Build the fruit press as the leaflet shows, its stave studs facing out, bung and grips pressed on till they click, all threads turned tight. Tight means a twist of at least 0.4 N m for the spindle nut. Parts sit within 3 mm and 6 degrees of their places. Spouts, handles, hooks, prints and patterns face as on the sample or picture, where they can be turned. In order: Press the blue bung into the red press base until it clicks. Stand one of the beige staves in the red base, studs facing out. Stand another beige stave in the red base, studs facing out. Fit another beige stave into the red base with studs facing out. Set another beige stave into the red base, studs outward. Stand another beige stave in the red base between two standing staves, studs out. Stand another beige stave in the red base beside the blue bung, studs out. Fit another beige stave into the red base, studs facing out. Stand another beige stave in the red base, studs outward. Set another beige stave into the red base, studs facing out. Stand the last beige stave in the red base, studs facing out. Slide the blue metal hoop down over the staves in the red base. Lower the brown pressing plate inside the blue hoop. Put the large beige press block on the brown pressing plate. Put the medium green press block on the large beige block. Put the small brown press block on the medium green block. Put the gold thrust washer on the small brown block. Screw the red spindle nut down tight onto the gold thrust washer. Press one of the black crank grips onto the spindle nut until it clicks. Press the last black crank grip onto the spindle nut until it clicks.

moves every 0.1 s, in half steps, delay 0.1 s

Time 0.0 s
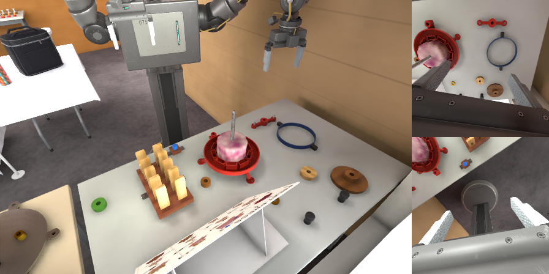C541 R443557441500600500403500477110e381470467 L570581440500600500597500523110e582502501

hold
R500494500 L500494500
R500482500e500482500 L500482500e500482500
R500464500e500464500 L500464500e500464500
R499450502e501452502 L498450501e498452501
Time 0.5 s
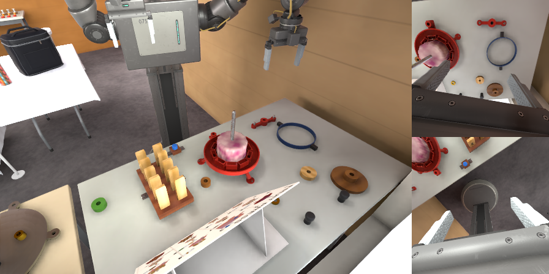C541 R443554441500600500403500477110e381469468 L570578440500600500597500523110e582500501

R499446502e499452504 L499446502e496450501
R500448500e499454502 L498448501e498452501
R500454500e500456500 L500454500e500456500
R500458500e500456500 L500458500e500456500
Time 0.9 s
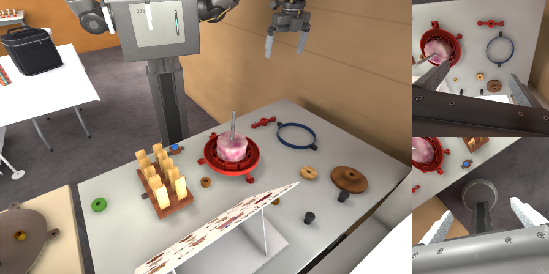C541 R443544441500600500403500477110e381459468 L570567441500600500597500523110e581490501

R500464500e501458496 L502464499e502460499
R500476500e502464491 L500474500e506468498
hold
hold
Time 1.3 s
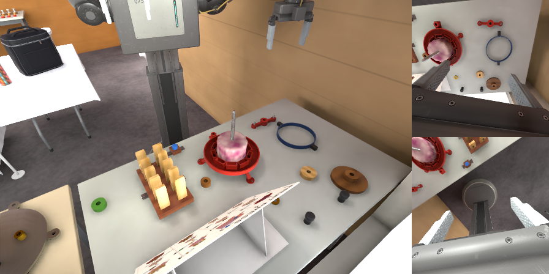C541 R443537441500600500403500477110e381451468 L570561440500600500597500523110e582482501

hold
hold
hold
hold
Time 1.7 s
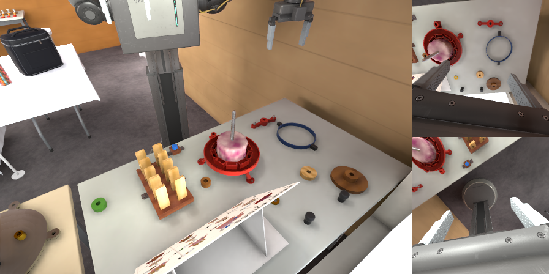C541 R443538441500600500403500477110e381450467 L570561440500600500597500523110e582482501

B507500500
B521500500
B536500500
B547500500
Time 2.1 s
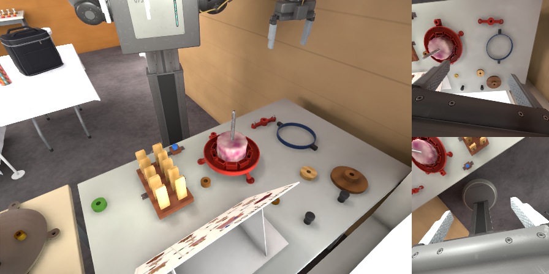C541 R444537438500600499403500477110e382450464 L571560437500600499597500523110e583482497

B555500500
B556500500
B551500501
B540500501
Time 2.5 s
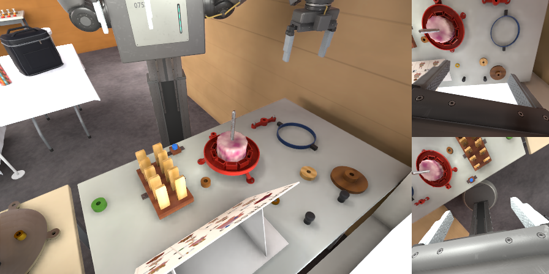C541 R450538412500600501403500477110e387450442 L577562411500600500597500523110e588482475

B526500500
B511500500
hold
hold
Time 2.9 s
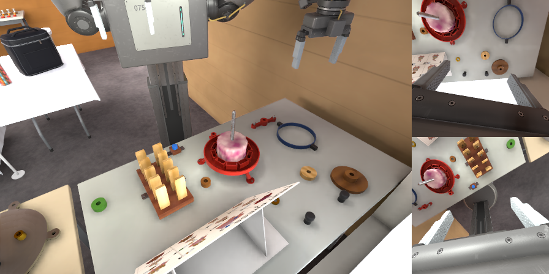C541 R452538403500600501403500477110e390450430 L579562402500600500597500523110e591482463

hold
hold
hold
hold
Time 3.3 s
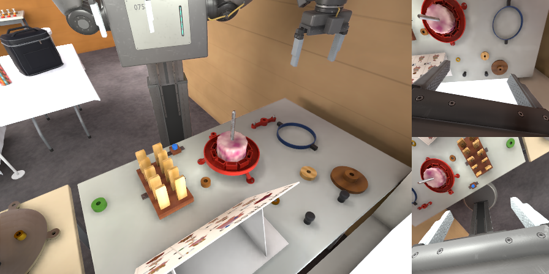C541 R452537404500600500403500477110e390450430 L579561404500600500597500523110e591482464

hold
hold
R499498502
hold
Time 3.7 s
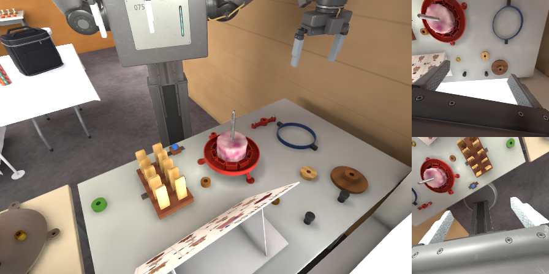C541 R452537404500600500403500477110e390450430 L579561404500600500597500523110e591482464

R499502496500502500500
R489510491500508500500e491510482
R476522482500518500500e477522461
R453542465500534500500e459538434
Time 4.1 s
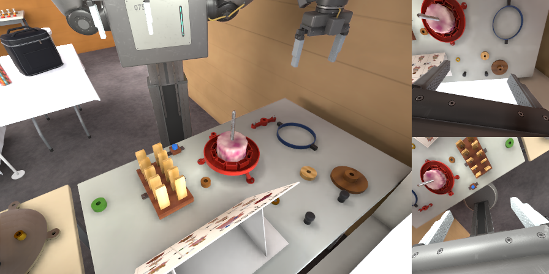C541 R451538403500600500402500479110e389451429 L579561403500600500597500523110e591482464

R431560446500548500500e447548427
R416572434500558500500e435560420
R410578429500562500500
R410578429500564500500
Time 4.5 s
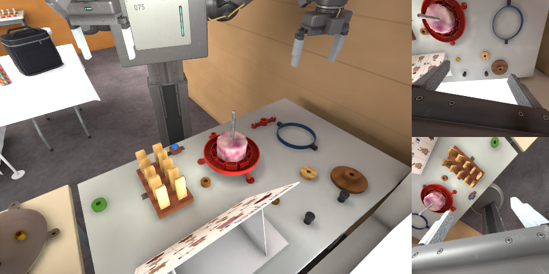C541 R437551392500600500401500515110e379460415 L579561403500600500597500523110e591482464

R413578431500564500500e435572445
R416574434498564501500e436578447
R423568438499558502500e439580452
R441552452499544502500e456560468
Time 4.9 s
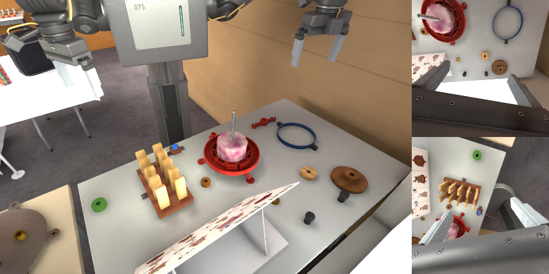C541 R420566378500600500417500556110e366475403 L579561403500600500597500523110e591482464

R462534469500528500500
R484514486
R495502497498504501500
R501498502
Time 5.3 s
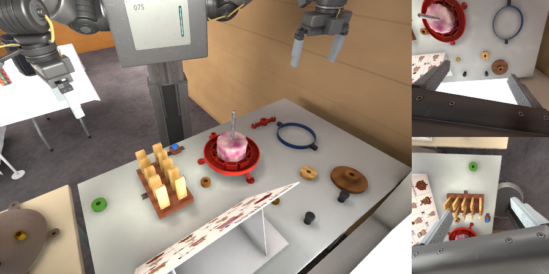C541 R412573372500600501428500570110e359484399 L579561403500600500597500523110e591482464

hold
hold
hold
L503498503
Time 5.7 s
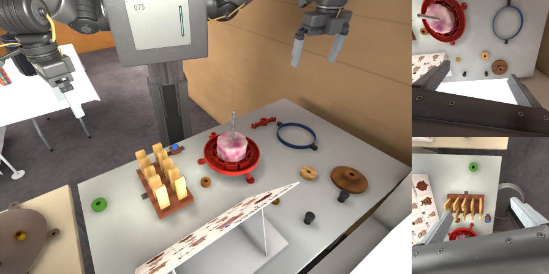C541 R412573373500600500428500570110e359484399 L579561403500600500597500523110e591482464

L510498508498502501500
L518498514497502503500
L524496518497504503500
L530496525497506505500
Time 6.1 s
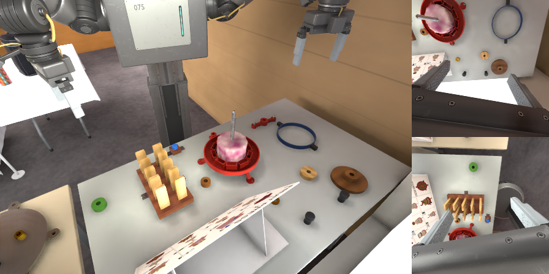C541 R412572373500600500428500570110e359483399 L581561405499600499598502522110e592482466

L533496530495506505500e521504546
L537500536493508506500e526508555
L540502539492510508500e530514562
L539506545490512509500e533524568
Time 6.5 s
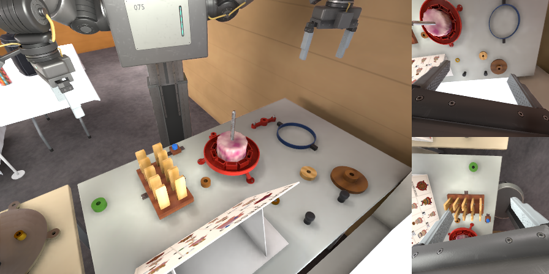C541 R412572373500600500428500570110e359483399 L588560411494600495598506516110e597484475

L538512548489514511500e535532573
L535518551487516514500e536542577
L528526550485520514500e536552577
L520534549483524515500e533560576
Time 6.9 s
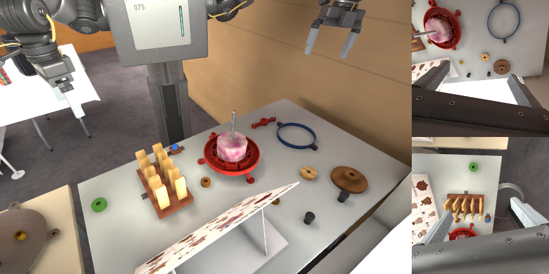C541 R413572373500600500428500570110e359483399 L596563421485598487599516505110e604490490

L508542543482528517500e533572574
L496548538478532518500e531584568
L485554529472538520500e528594563
L469558517468544519500e524606551
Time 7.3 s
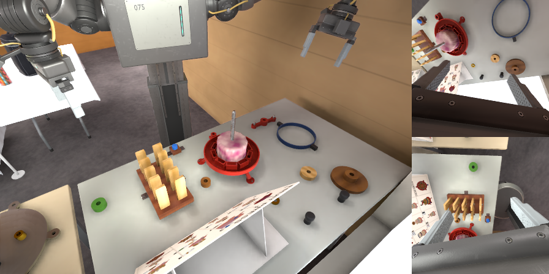C541 R413572373500600500428500570110e359484399 L597572430469593478595527482110e610505505

L455558504464548518500e520614536
L441554489457554516500e517620522
L431548475451558511500e513620503
L419540462446562509500e503620482
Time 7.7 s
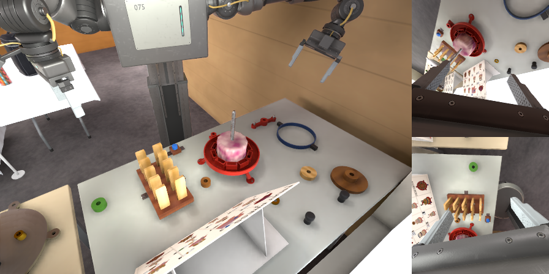C541 R413572373500600500428500570110e359483399 L587583429449580468577527443110e615527514

L408532451441566506500e498616463
L392518440435570503500e494610441
L383506437430572501500e490598424
L372494434425574498500e483586409
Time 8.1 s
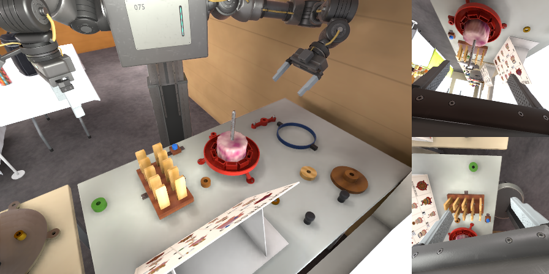C541 R413572373500600500428500570110e359483399 L567589419430563467541496409110e615551506

L362482434420574495500e477574394
R500500500 L353470439417576494500e471556379
L347460449415578494500e465538371
L343452458413578493500e458518362
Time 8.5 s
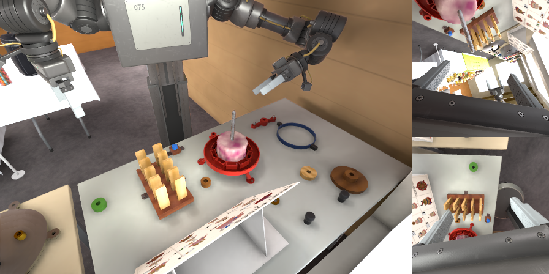C541 R413572373500600500428500570110e359483399 L543586408418551475497451413110e611567485

L343448471412578491500e451498360
L347446486412578489500e445478360
L349446502410582489500e437460362
L355452515412582489500e433440369
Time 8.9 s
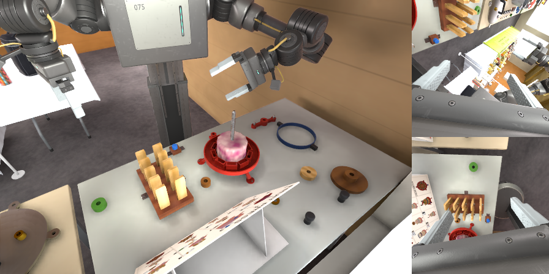C541 R413573373500600500428500570110e359483399 L507574401412547496455413481110e601567456

L366458524414582488500e427426379
L377466534418582487500e420416389
L391476540422580486500e415408401
L404486545425580485500e413398418
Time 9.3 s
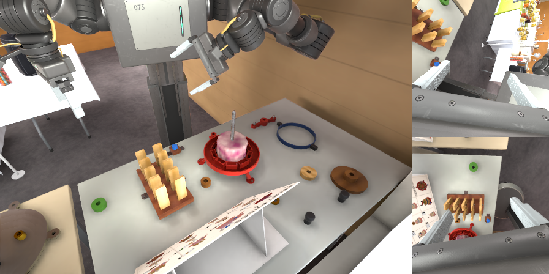C541 R413572373500600500428500570110e359483399 L480567407420558515459429557110e586553431

L421498546429580484500e413396433
L436506545435578483500e410394446
L449514541441576481500e410394458
L463518537447574479500e411396470
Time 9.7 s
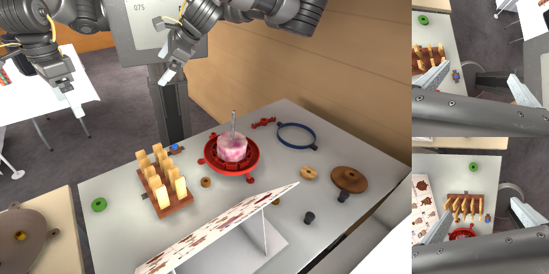C541 R413572373500600500428500570110e359484399 L465567416440576522498470595110e568532416

L474524532450570478500e414402482
L484524525457566479500e419406493
L493526519463562477500e419414499
L502524514466558476500e423422507
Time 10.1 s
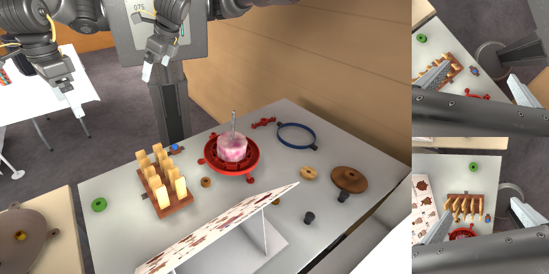C541 R413573373500600500428500570110e359483399 L460572422463591519542499591110e550512412

L508524508471554477500e428430511
L511520503475546478500e435438514
L513518501480540479500e440446514
L515514500482536480500e447454517
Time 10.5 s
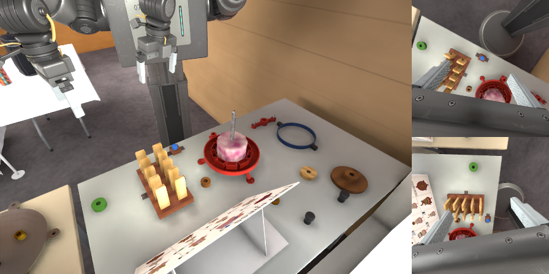C541 R413572373500600500428500570110e359483399 L461576423483598509572506569110e536497414

L514512498487530483500e457464516
L514510496489526484500e462470514
L512506497491520488500e470478510
L510504497493514491500e479484508
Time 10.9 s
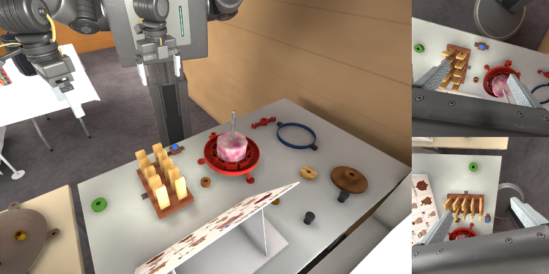C541 R413572373500600500428500570110e359483399 L464579423496600503585502553110e526489417

L506502498496508495500e487490506
hold
L500500500
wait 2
L500516500
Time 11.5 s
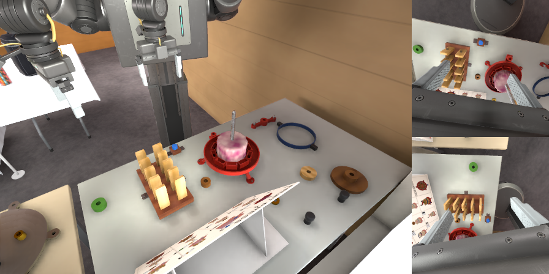C541 R413572373500600500428500570110e359483399 L465579422500600500588500547110e523487418

L500536500
L500570500
L502598499
L500618500
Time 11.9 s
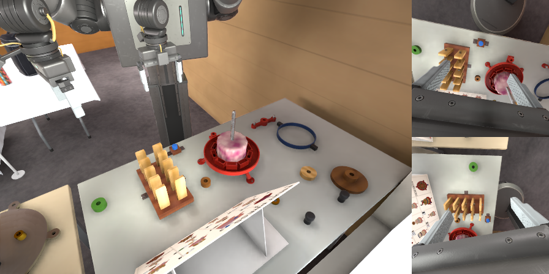C541 R413572373500600500428500570110e359483399 L465586422500600500588500548110e521492415

L500622500
L500626500e471596471
L502628499498500501460
L501628502498500501460
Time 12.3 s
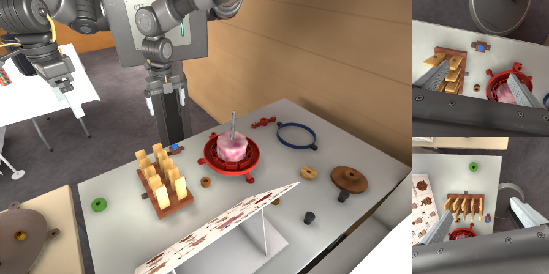C541 R413573373500600500428500570110e359483399 L465608422500600501588500548110e516511407

L501626502500500500460
Re500498500 L502620499500500500460e500628492
L502610499498500501460e512638499
L502586501498500501466e514612505
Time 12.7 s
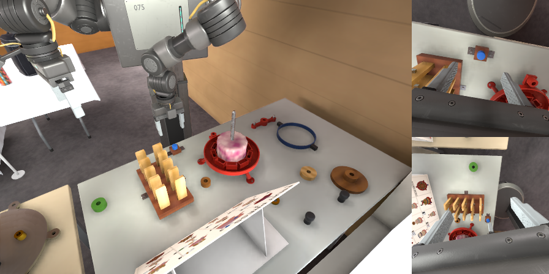C541 R413572373500600500428500570110e359483399 L465637422500600501588500547076e513534404

L502552499e506564507
L500524500e499526504
hold
hold
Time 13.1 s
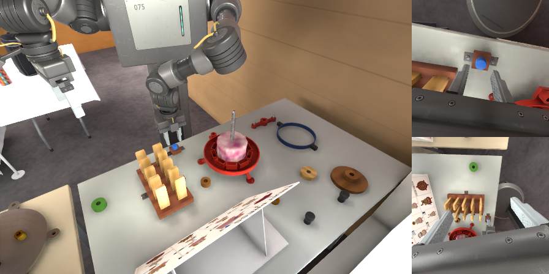C541 R413572373500600500428500570110e359483399 L465650422500600500588500547042e515550405

hold
hold
L501516502
L499534504
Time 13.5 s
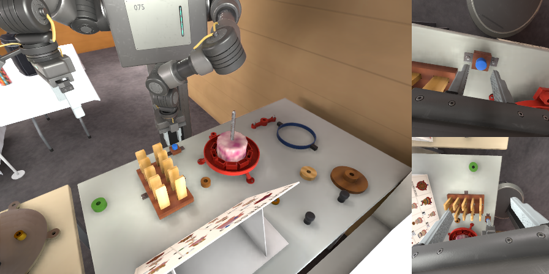C541 R413572373500600500428500570110e359483399 L465650422500600500588500547042e515550405

L499542504e500544508
L500538500500500500460e509550510
L502524499502500499460e508538508
L502512499500500500462e505520505
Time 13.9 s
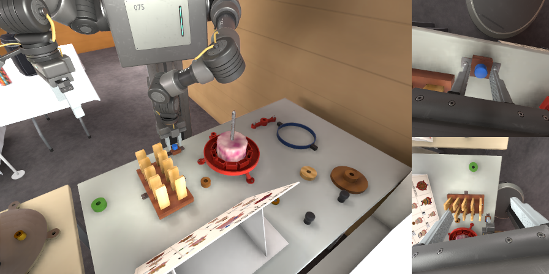C541 R413572373500600500428500570110e359483399 L465658422500600500588500548030e515558406

hold
hold
hold
hold
hold
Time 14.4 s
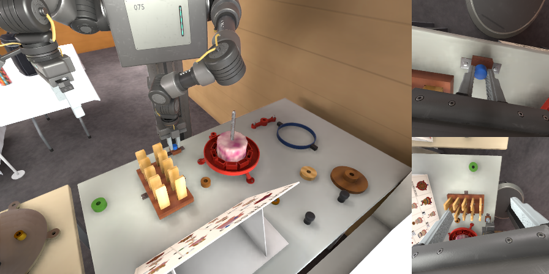C541 R413572373500600500428500570110e359483399 L465658422500600500588500547022e516560407

hold
L500486500
L502468501
L511444503
L529434509
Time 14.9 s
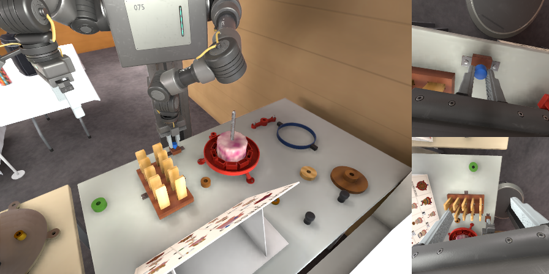C541 R413573373500600500428500570110e359483399 L465654423500600500588500547022e516558406

L564438516
L596454525502500499500
L618472530
L624486530
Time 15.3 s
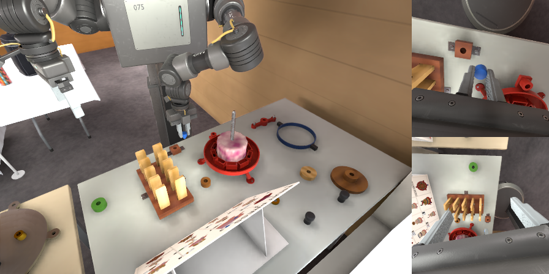C541 R412572373500600500428500570110e359483399 L480643426500600500588500547022e528549405

L621496531502500499500
L609500528
L583504523
L554504514
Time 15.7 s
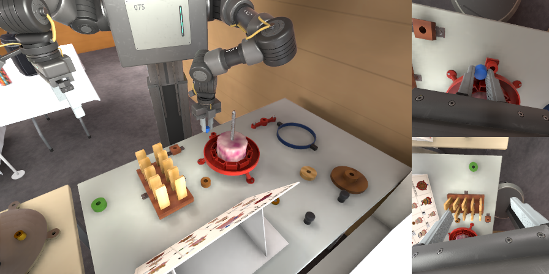C541 R413572373500600500428500570110e359483399 L503642432500600501588500547022e552547409

L525502508
L509500502
hold
hold
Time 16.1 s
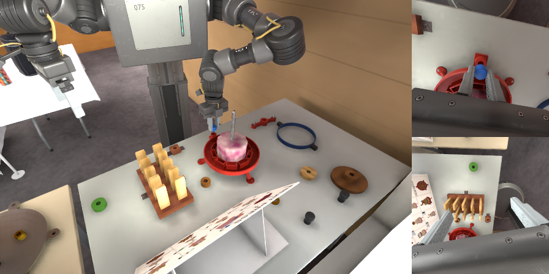C541 R413572373500600500428500570110e359483399 L508642433500600501588500547022e559548412

hold
L501512502502500499500
L499522502
L499526502
